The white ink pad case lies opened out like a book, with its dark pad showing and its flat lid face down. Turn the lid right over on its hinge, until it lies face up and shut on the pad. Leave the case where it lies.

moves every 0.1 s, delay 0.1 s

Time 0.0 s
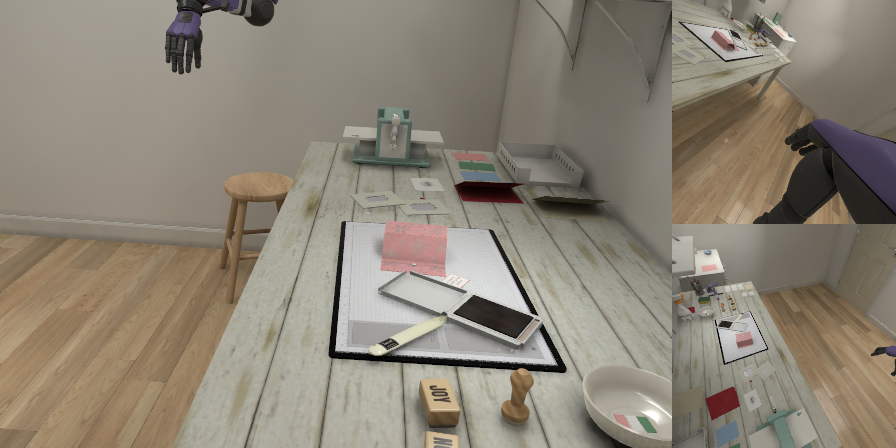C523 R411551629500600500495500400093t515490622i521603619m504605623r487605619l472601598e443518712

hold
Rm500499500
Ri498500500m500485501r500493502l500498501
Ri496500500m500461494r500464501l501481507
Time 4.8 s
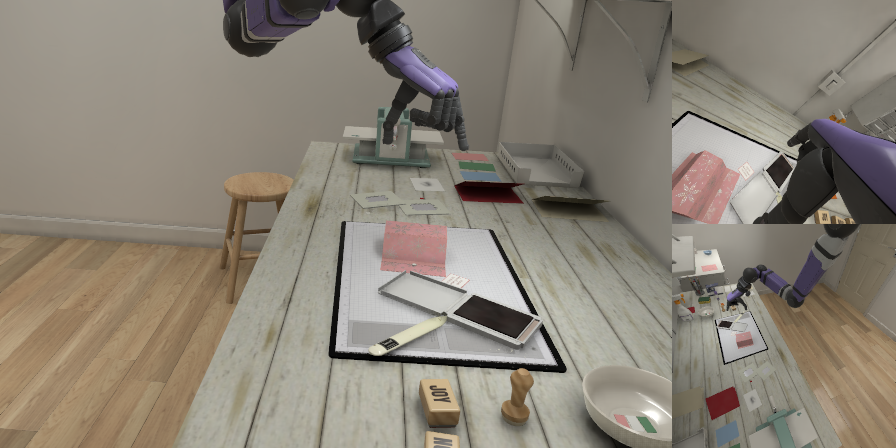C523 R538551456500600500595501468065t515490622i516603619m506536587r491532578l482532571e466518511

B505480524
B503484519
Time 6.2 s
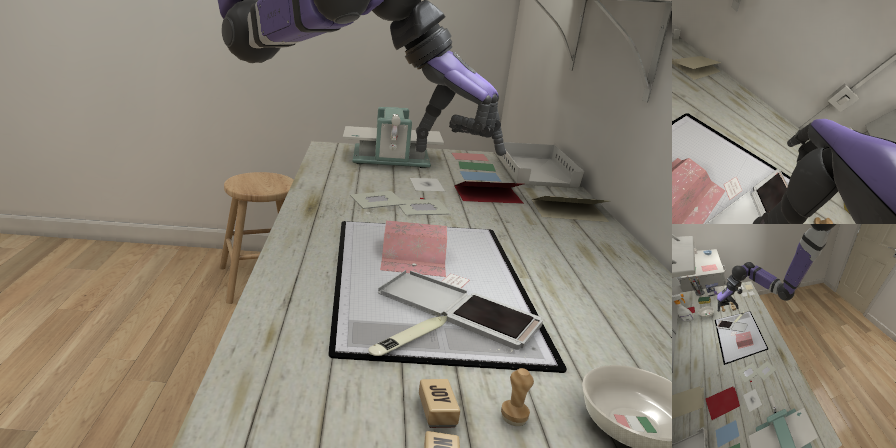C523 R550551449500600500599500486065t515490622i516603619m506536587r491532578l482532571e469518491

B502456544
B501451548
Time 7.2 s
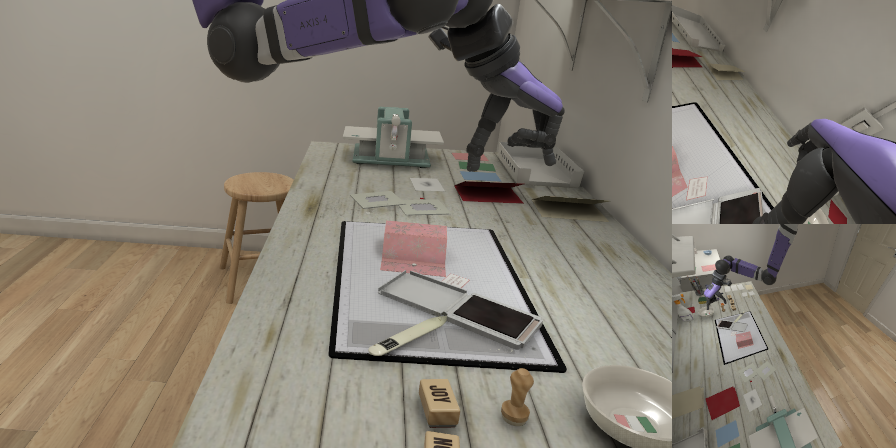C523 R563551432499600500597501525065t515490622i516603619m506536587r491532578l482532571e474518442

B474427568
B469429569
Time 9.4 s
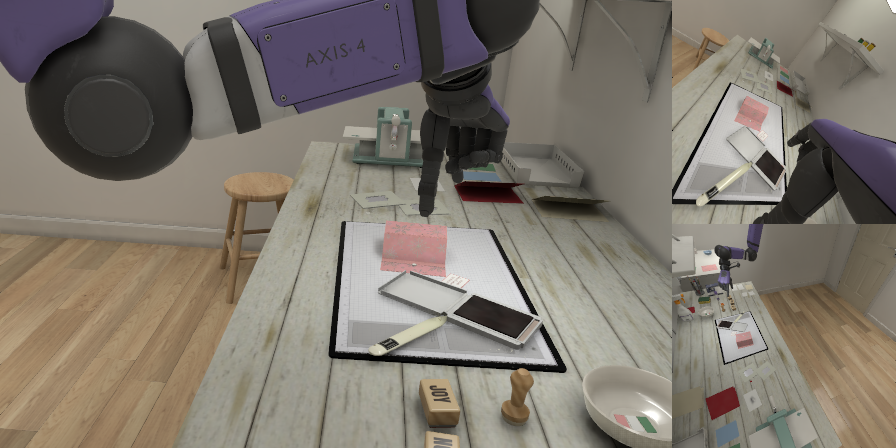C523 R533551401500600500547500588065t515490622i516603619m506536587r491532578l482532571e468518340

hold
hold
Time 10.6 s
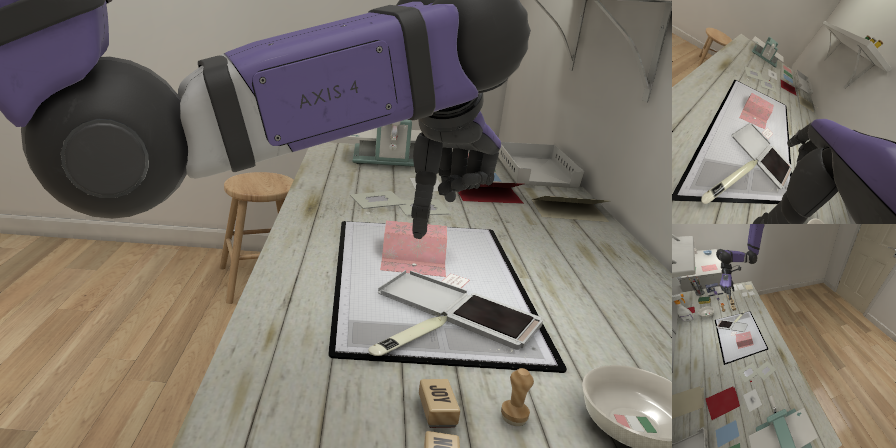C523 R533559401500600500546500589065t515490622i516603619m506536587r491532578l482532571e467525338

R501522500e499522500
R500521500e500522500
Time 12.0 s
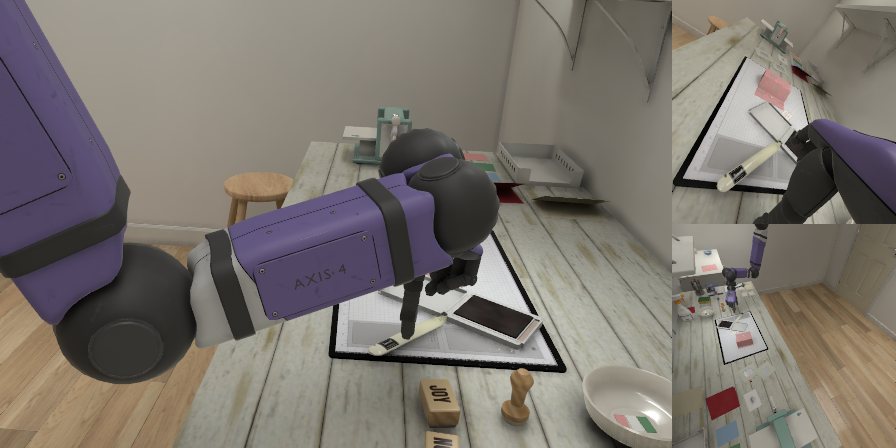C523 R532589401500600500546500589065t515490622i516603619m506536587r491532578l482532571e468555338

R500500500
hold
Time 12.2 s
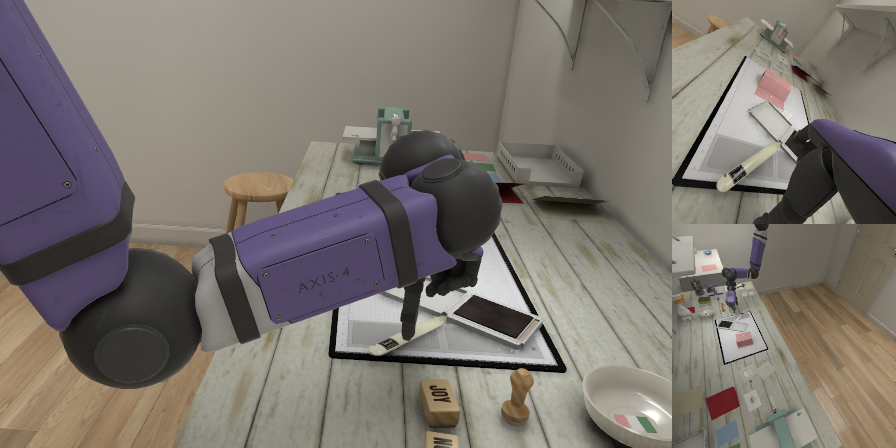C523 R532589401500600500546500589065t515490622i516603619m506536587r491532578l482532571e468556338

hold
R500502509498501497500
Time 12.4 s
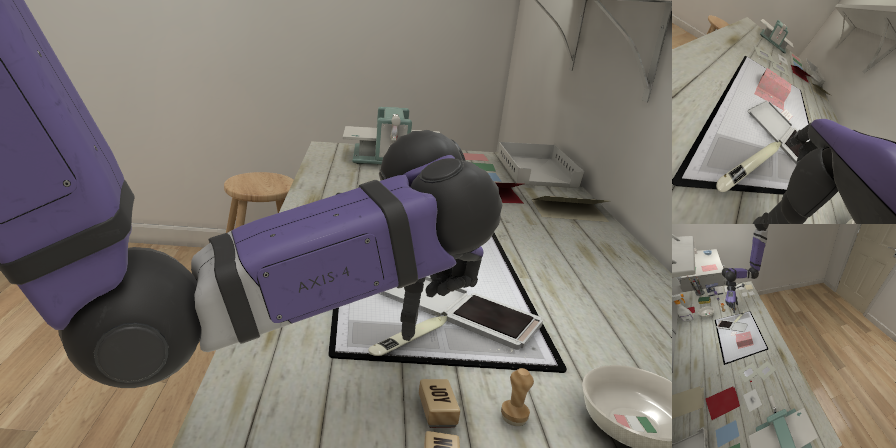C523 R532590401500600500546500589065t515490622i516603619m506536587r491532578l482532571e468556338

R499503517496502494500
R497504522495503493500
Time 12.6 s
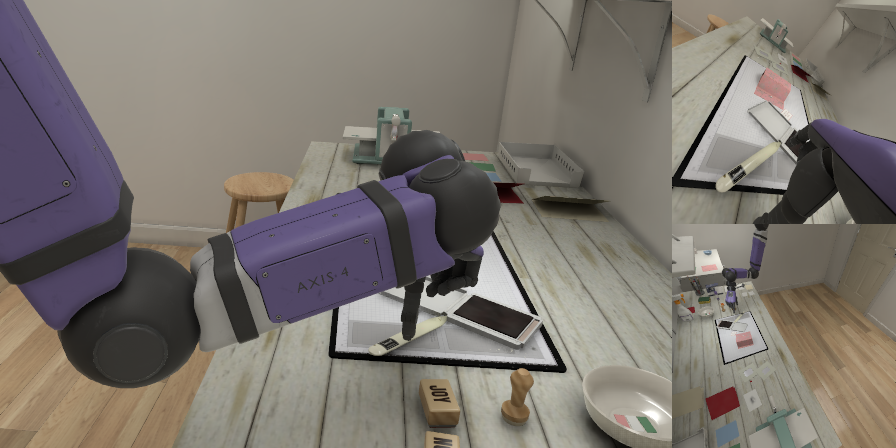C523 R533590401501600499547501588065t515490622i516603619m506536587r491532578l482532571e467556339

R498503520495503492500
R498502518496502493500
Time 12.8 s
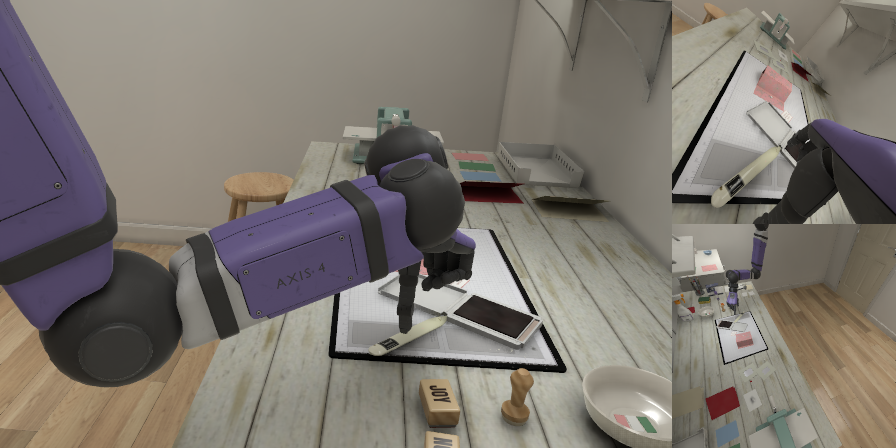C523 R532591406506600495548502588065t515490622i516603619m506536587r491532578l482532571e463557340

R498502516497502495500
R500502515497502495500
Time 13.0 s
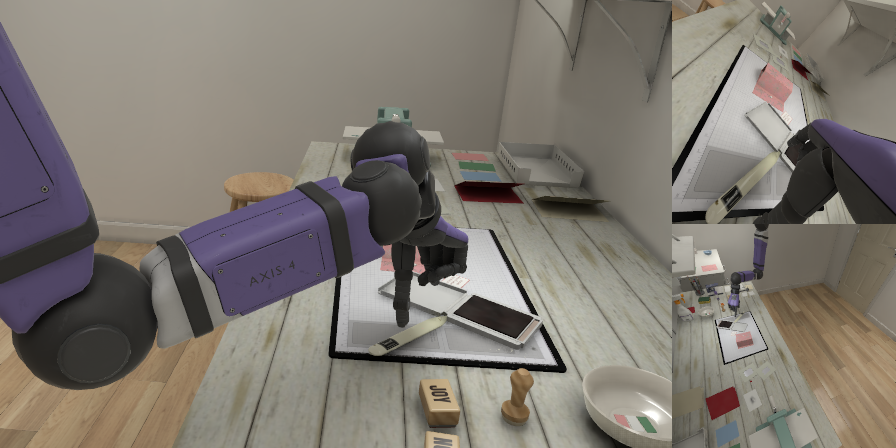C523 R532591410510599492550502587065t515490622i516603619m506536587r491532578l482532571e458558340

R499503515497501495500
R497504515496501495500
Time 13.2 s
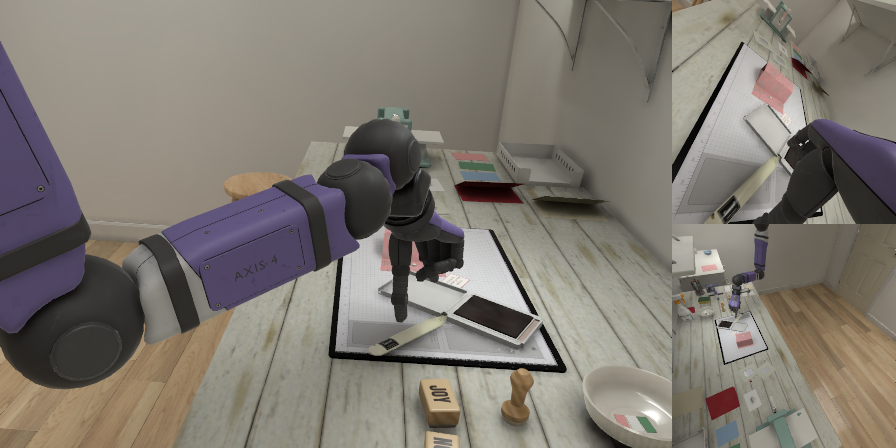C523 R533592413513599489551502586065t515490622i516603619m506536587r491532578l482532571e455559341

R499503516496502494500
R498503517497502494500
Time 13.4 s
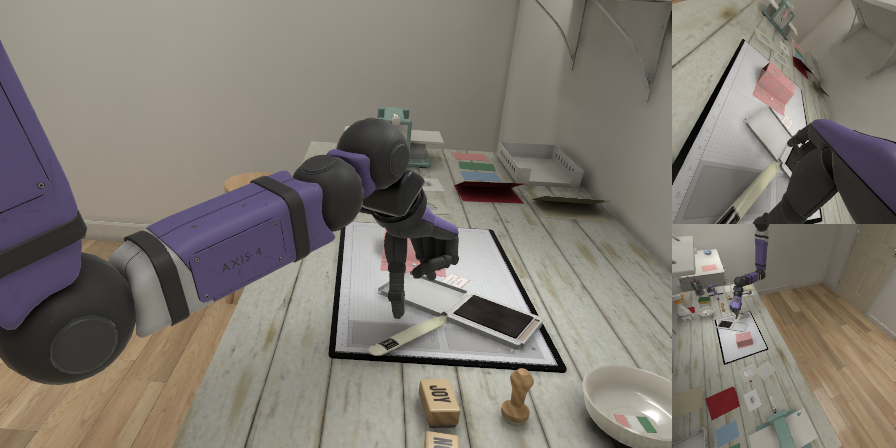C523 R532592416516598487552503586065t515490622i516603619m506536587r491532578l482532571e453559343

R499505520496503493500
R499506526494503492500
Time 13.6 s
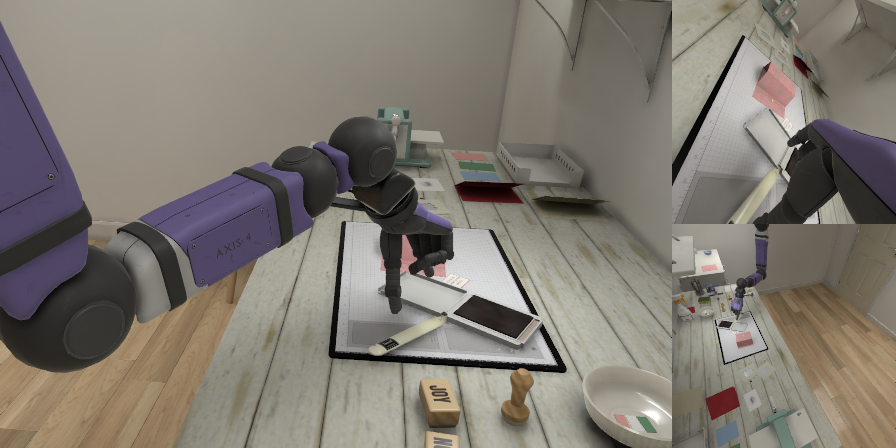C523 R532593419520597484553503585065t515490622i516603619m506536587r491532578l482532571e452559346

R498507533493504490500
R498508535492505488500
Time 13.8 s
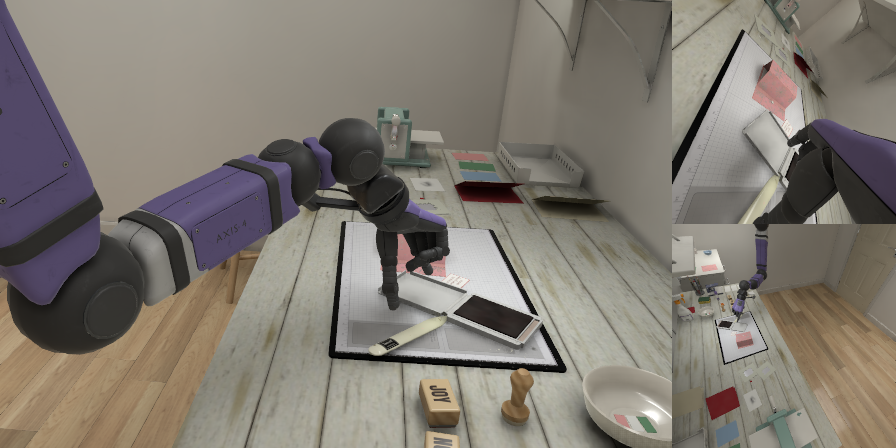C523 R532594424524595480555503584065t515490622i516603619m506536587r491532578l482532571e453557352

R497510537490505487500
R497510537489505486500
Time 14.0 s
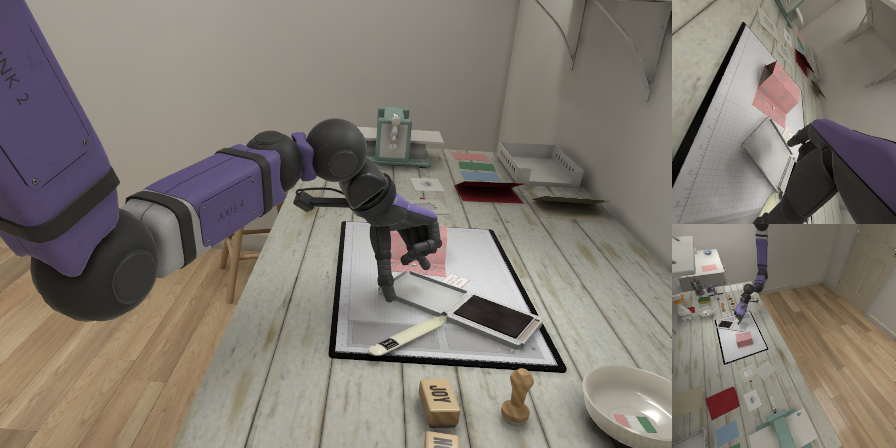C523 R532596431531591474558503582065t515490622i516603619m506536587r491532578l482532571e454555360

R498509534489506485500
R498509525490506485500
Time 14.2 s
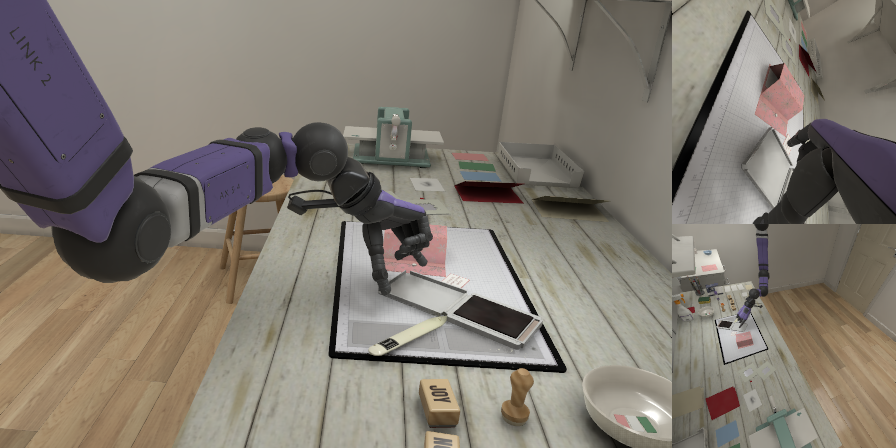C523 R532598439539586466561504579065t515490622i516603619m506536587r491532578l482532571e454550370

R498507517490505486500
R498505507493503490500
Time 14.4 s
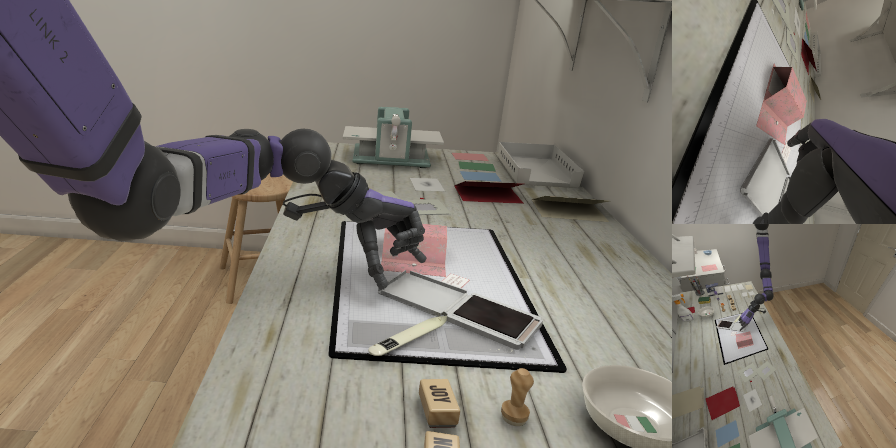C523 R532600445548576456566502576065t515490622i516603619m506536587r491532578l482532571e453542384

hold
hold
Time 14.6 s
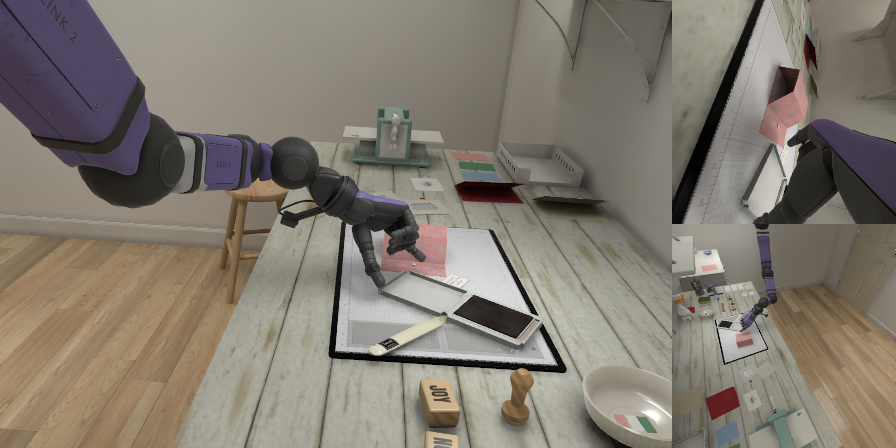C523 R532600446551571452567501574065t515490622i516603619m506536587r491532578l482532571e453540386

hold
hold
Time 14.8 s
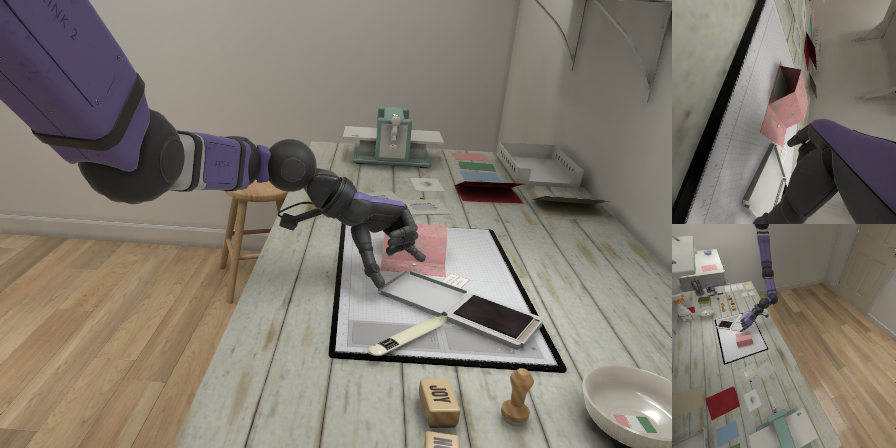C523 R532600446552571452567501574065t515490622i516603619m506536587r491532578l482532571e453540387

R500502499
R501504497
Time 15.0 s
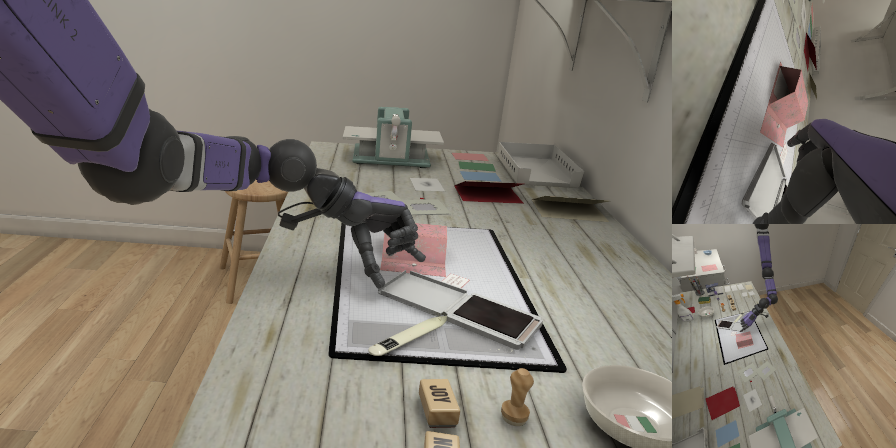C523 R532600446552571452567501574065t515490622i516603619m506536587r491532578l482532571e453540387

R501505496499499500500
R500504496
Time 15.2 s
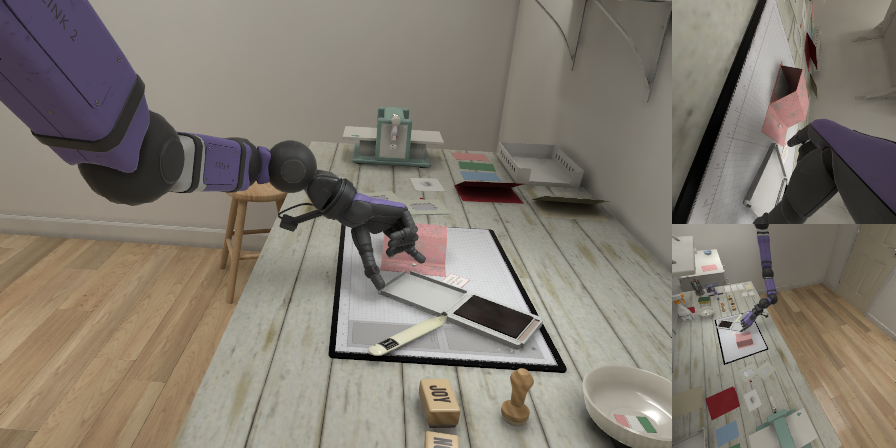C523 R532601445552571452567501574065t515490622i516603619m506536587r491532578l482532571e453540386

R500505498
R500506499
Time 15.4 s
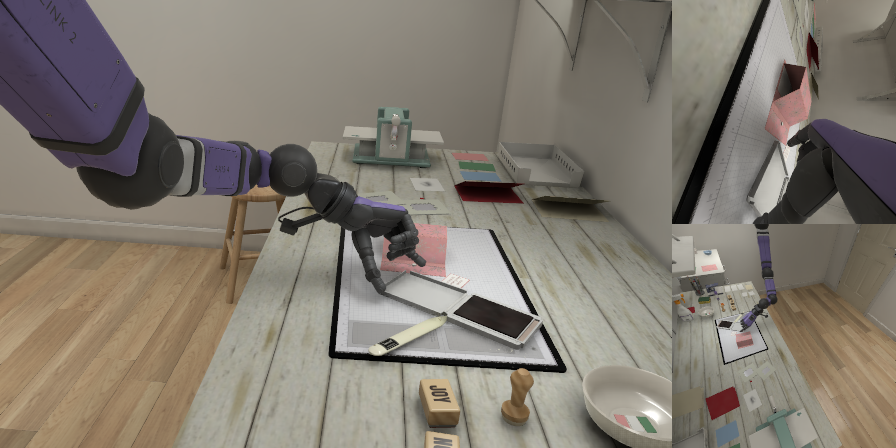C523 R532602445552571452566502575065t515490622i516603619m506536587r491532578l482532571e453541385

R500506500
R500505500
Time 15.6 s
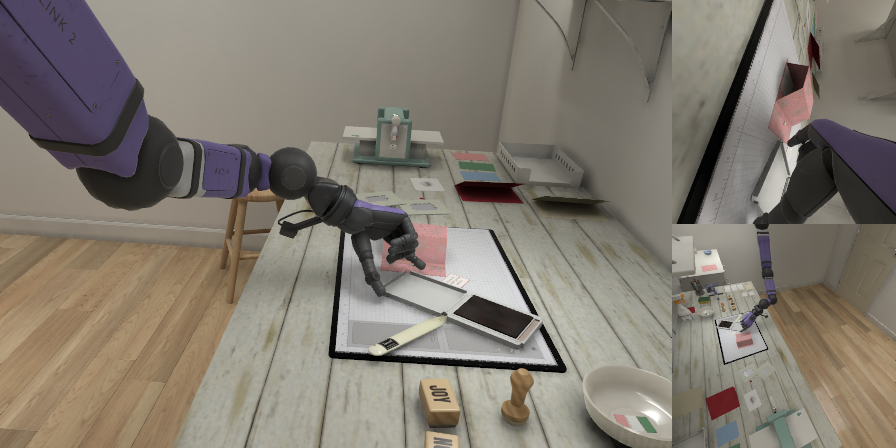C523 R532603444552571452566502575065t515490622i516603619m506536587r491532578l482532571e453541385

R500504500
R500504500
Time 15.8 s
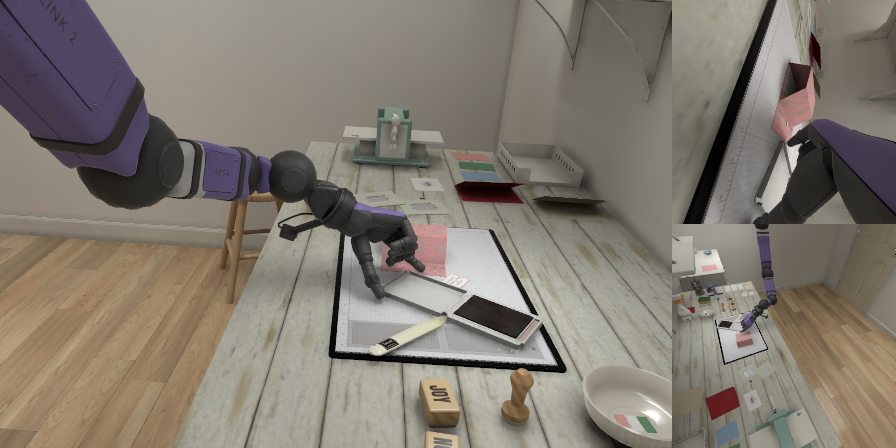C523 R532604444552570452566502575065t515490622i516603619m506536587r491532578l482532571e453541386

R500503500
R500503500
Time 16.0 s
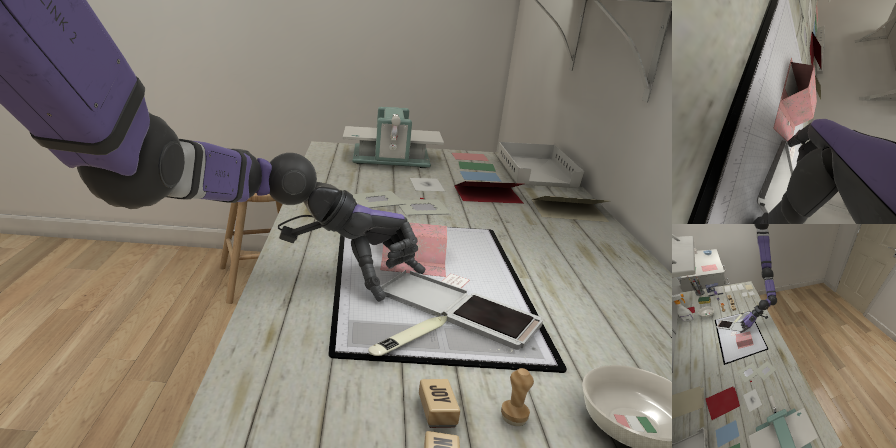C523 R532605444552571452566502575065t515490622i516603619m506536587r491532578l482532571e453541386

R500504500
R500500500
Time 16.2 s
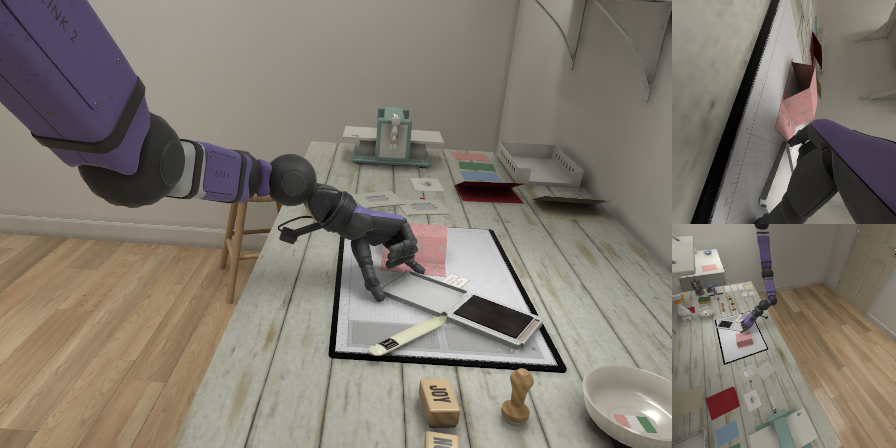C523 R532605444552571452566502575065t513489622i516603619m506536587r491532578l482532571e453540386

hold
Rt502501500
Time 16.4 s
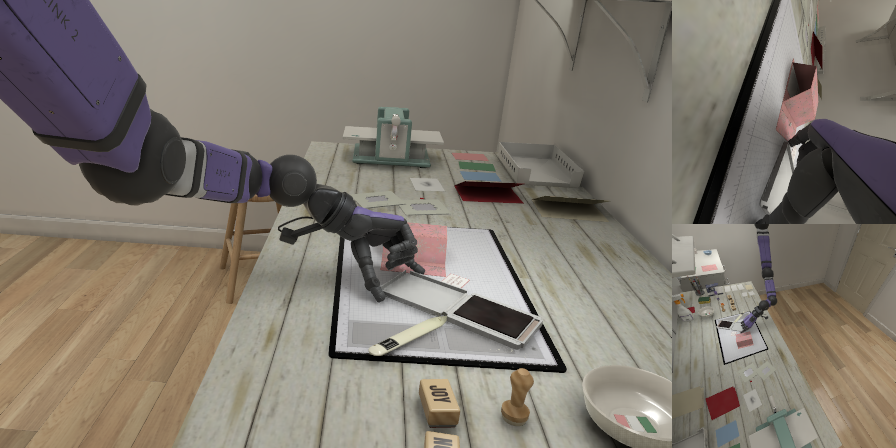C523 R532605445552570452566502575066t513489622i515603619m506536587r491532578l482532571e453540386

hold
hold
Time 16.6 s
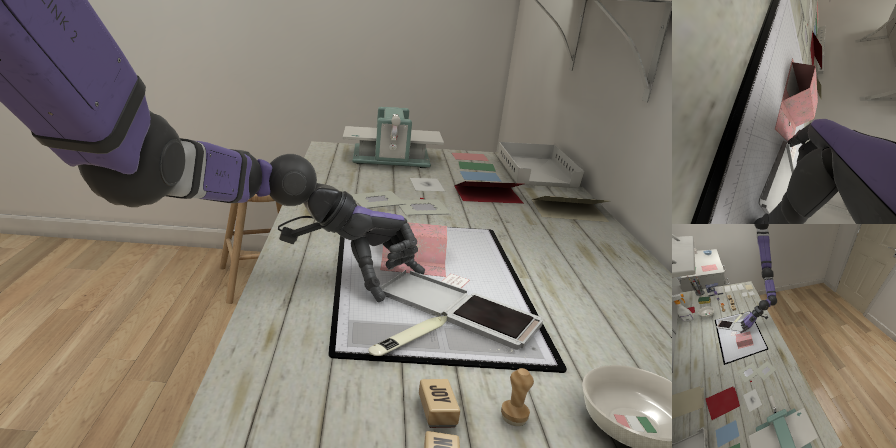C523 R532605444552571452566502575065t514490622i516603619m506536587r491532578l482532571e453541386

hold
Rt501506500i500496501
Ri500490503
Rt501506500
Rt502506501
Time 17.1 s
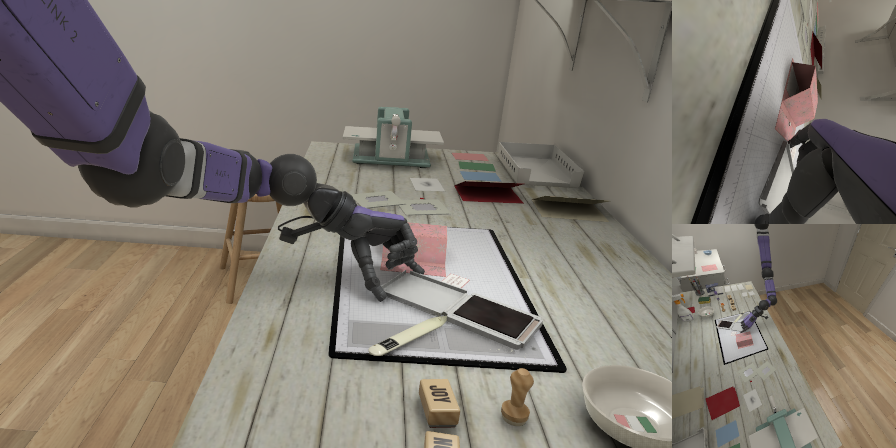C523 R532605444552571452566502575059t514494622i515599620m506536587r491532578l482532571e453541386

Rt501504501i500501500
Rt501509501i500496501m500499497r500499497l501500498
Rt501511501i500494501m500498496r500499496l502499496
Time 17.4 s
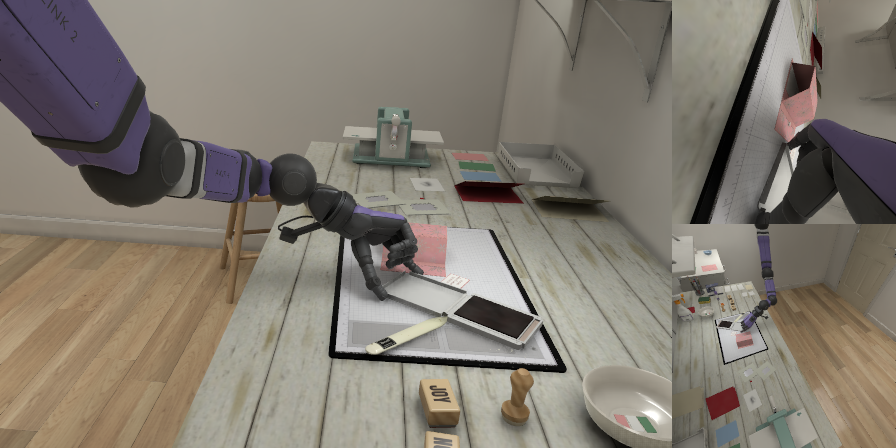C523 R532605445552571452566502575057t514495622i515597621m506536587r491532578l482532571e453541386

Ri501492502m500498496r500499496
Rt502510501m500498496r500499496l502499496
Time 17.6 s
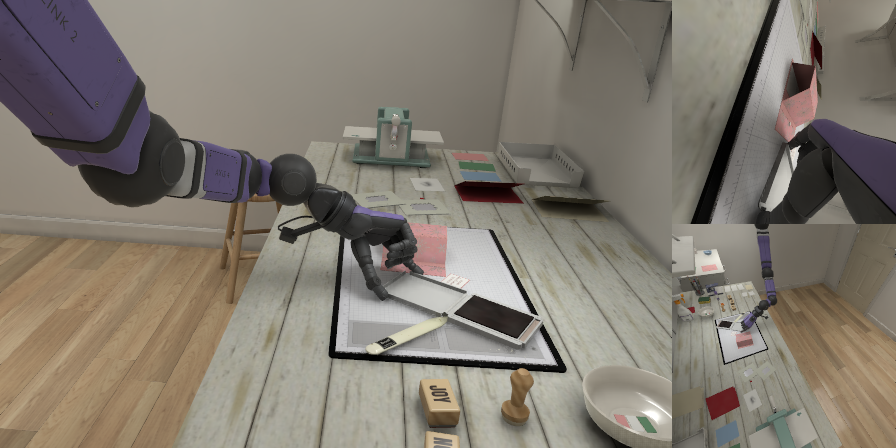C523 R532605444552571452566502575055t513497622i515597620m507536584r491531577l482532569e453541386

Rm500498496r500499496l501499496
Rm500499496r500499496l501499496
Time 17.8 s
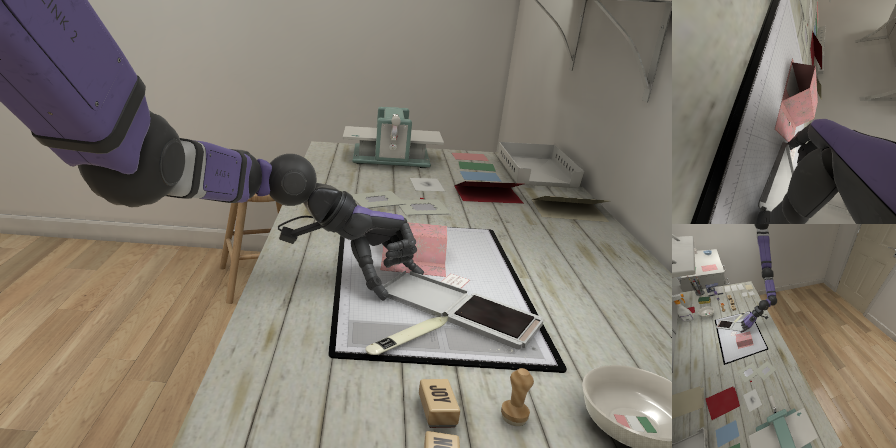C523 R532605444552571452566502575054t513497622i515597621m507534582r492530575l483531566e453541386

R501499499501500501500i500493502m500499496r500499496l501499496
R502493499505500506500m500499496r500499496l501500497
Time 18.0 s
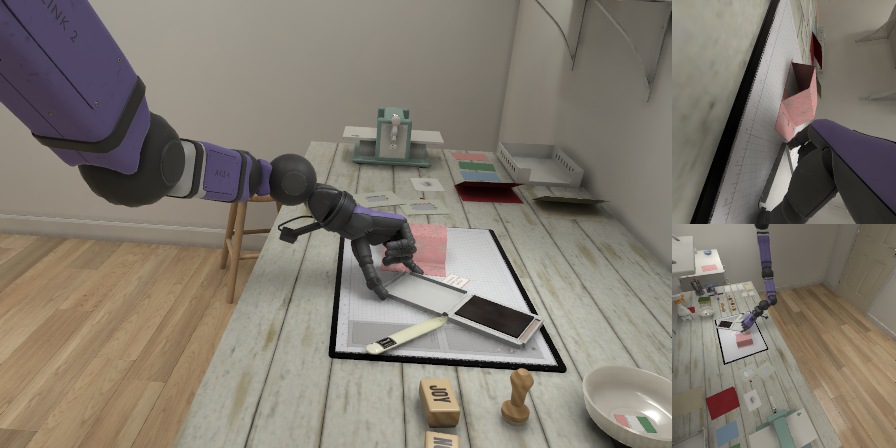C523 R532605444552571452566502575053t513497622i516597621m507533579r492530572l483530563e453541386

R503487497509500511500m500499496r500499496
R505483496511500514500m500499496r500499496l500501498
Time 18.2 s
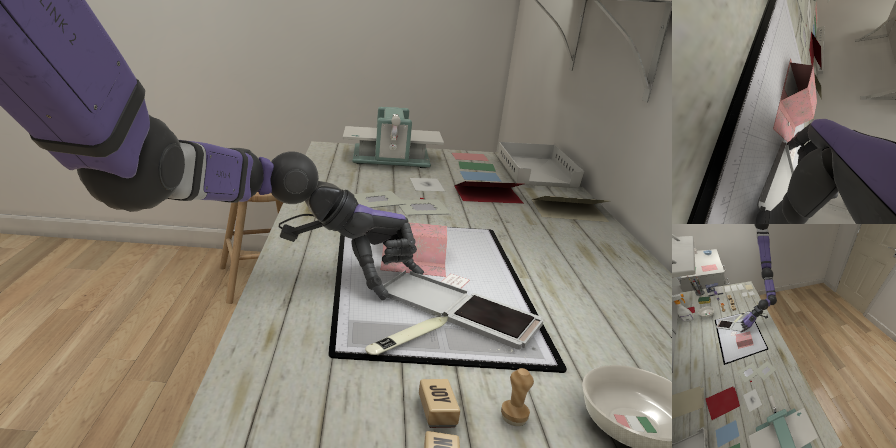C523 R532604444550574454566502575053t514497622i516597621m507533577r492529570l484530561e453542384

R505482496512499515500
R507482496512500515500m500500497r500500496l500501499
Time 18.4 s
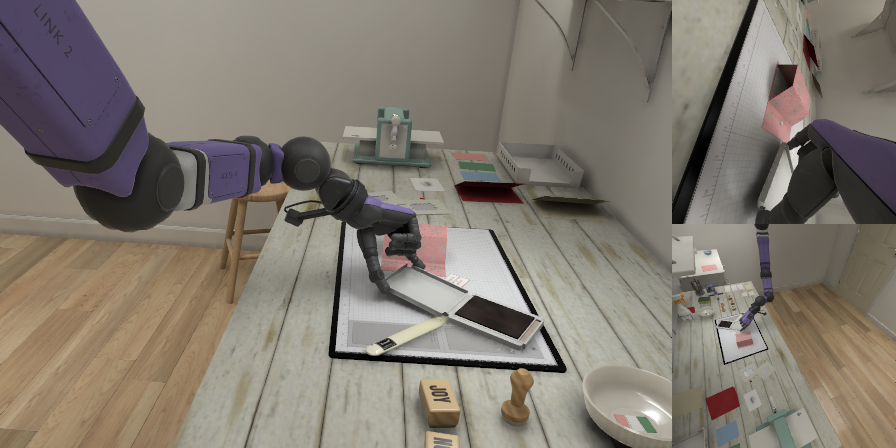C523 R532601444542581460566503575053t514497622i516597621m507532575r492529569l484530560e455545379

R507483495511500515500
R508484495511500515500
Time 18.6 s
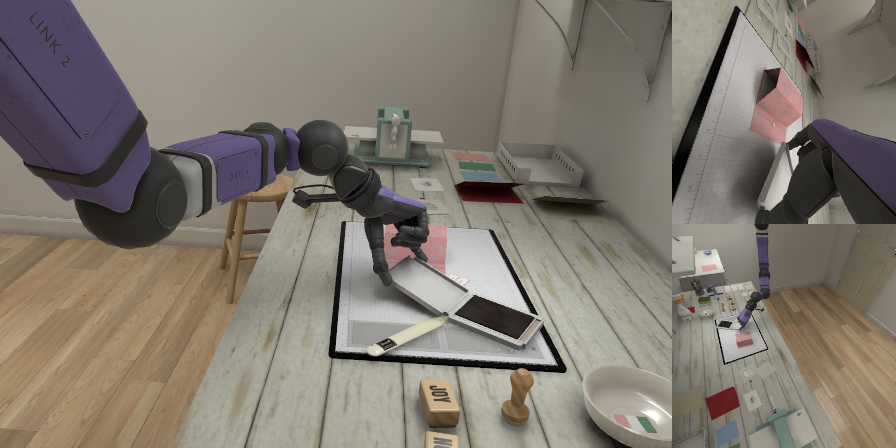C523 R533598443533589468565503576053t515497622i515597621m507532573r492528567l483531558e456547375

R509484494511500515500
R510486493511500514500
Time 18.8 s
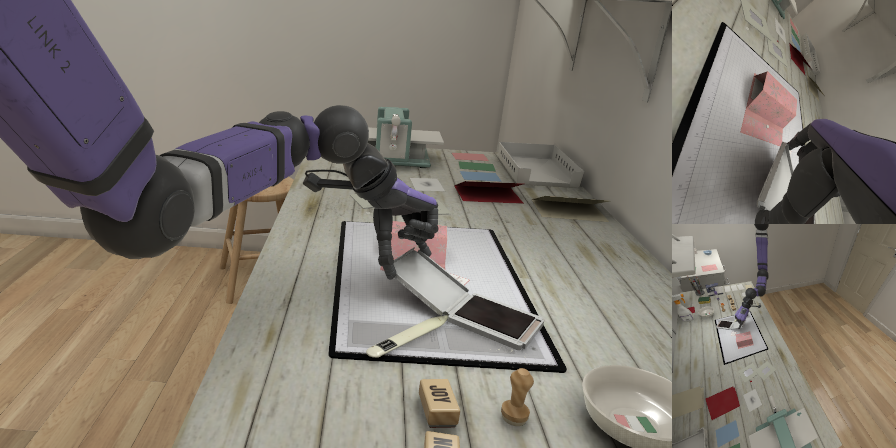C523 R535594442520595477565505576053t515497622i515597621m507532572r492529566l483531558e460549370

R510487494510500513500t499510501m500500499r500501497l501500500
R508490494508500511500
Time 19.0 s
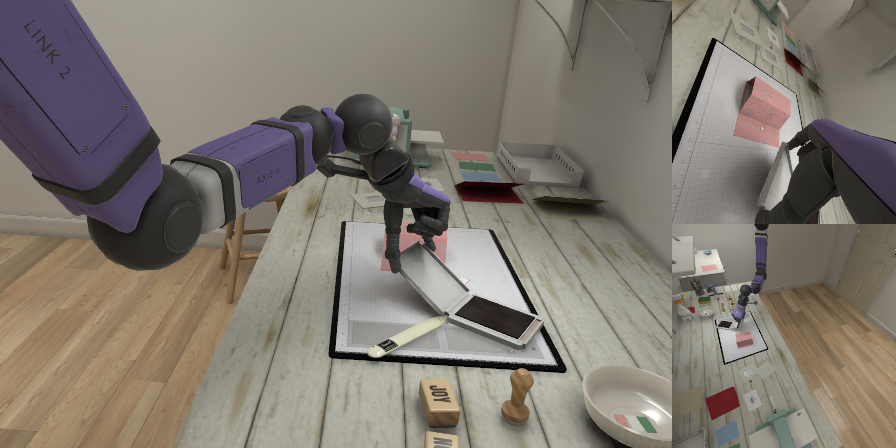C523 R536591442513598482564505576053t515497622i515597621m507532572r492529566l483531558e462549368

R507492495507500509500
R506494496506500508500
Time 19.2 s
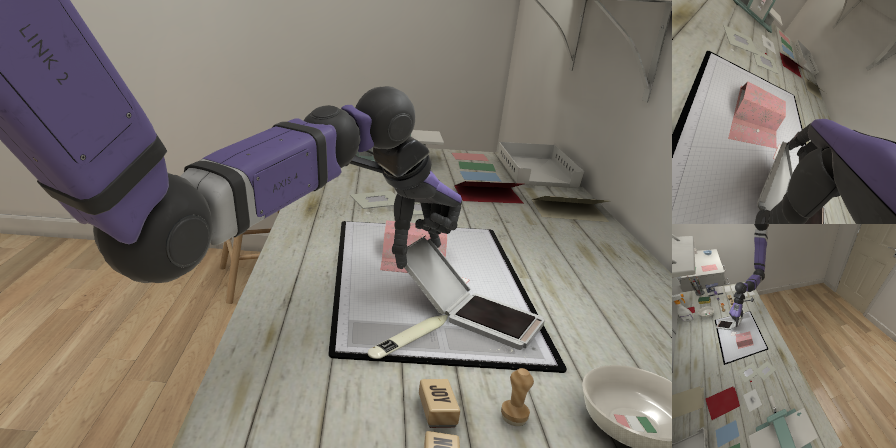C523 R538589441505599488564506577053t514497622i515597621m507532571r492529565l483531557e465550364

R506494496506500508500
R506495496506500508500
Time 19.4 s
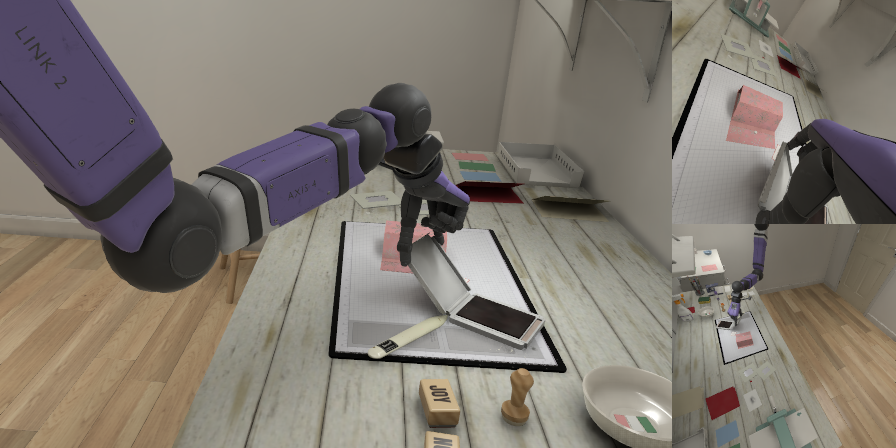C523 R538588440500600492564506577053t514497622i515597621m507532571r492529565l483531557e468550361

R507495495507499509500
R508495495508499510500
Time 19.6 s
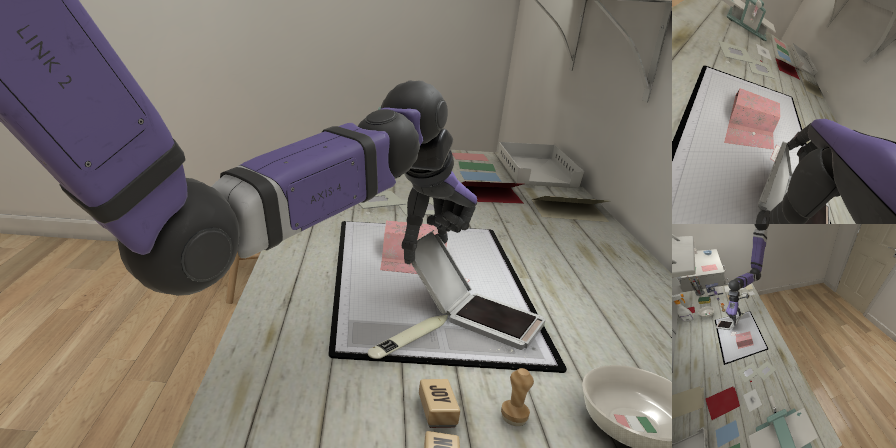C523 R540587439494600496564507577053t514497622i515597621m507532571r492529565l483531557e472549360

R511494494510500513500
R512494493511500515500
